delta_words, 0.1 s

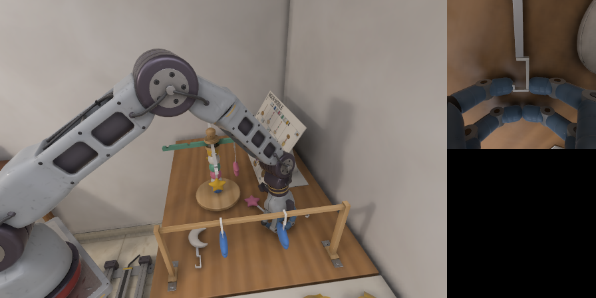R 143 631 493, 8 99 -11, 82 0 58, 15, tips 19 -16 131, 18 15 130, -18 7 130, -18 -7 131. Base. Camera 1382, -4 53 85, 100 8 0

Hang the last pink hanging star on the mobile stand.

R up 7 tipaway 0 close 3t500501499i500498499m500499499r500500499 B500500500
